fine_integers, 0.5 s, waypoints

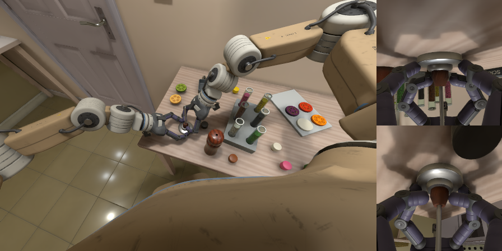R 345 -91 23, 0 49 -87, -100 0 0, 23, tips 0 -21 130, 0 19 131. L 344 -80 17, 0 -79 -62, 100 -1 1, 50, tips 0 34 146, 0 -33 147. Base. Head -18 59. Camera 88 -21 471, 49 -16 -86, -30 -95 0
34502,-9057,2335,-19337,19344,5011,2281,0,-2051,13041,0,1890,13090,34397,-8011,1719,16896,16650,-8127,5035,0,3375,14568,0,-3320,14652,0,0,0,-3081,10311

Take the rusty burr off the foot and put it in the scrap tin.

34514,-9054,2330,-19336,19344,5013,401,0,-1547,12797,0,1032,12744,34374,-7899,1284,16943,16723,-8084,4798,0,3340,14583,0,-3060,14650,6,-6,2,-3082,10294
